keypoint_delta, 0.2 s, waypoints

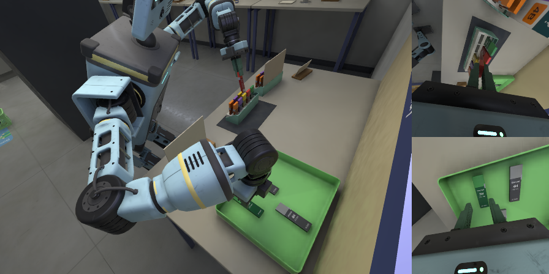R 57 509 238, 0 100 0, 68 0 74, 38. L 95 424 785, 17 89 -43, 82 -37 -44, 8. Base. Camera 582, -10 72 69, 99 13 0

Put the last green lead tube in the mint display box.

R500500500501501501502500501 L497520489500504508509501506 B500500500
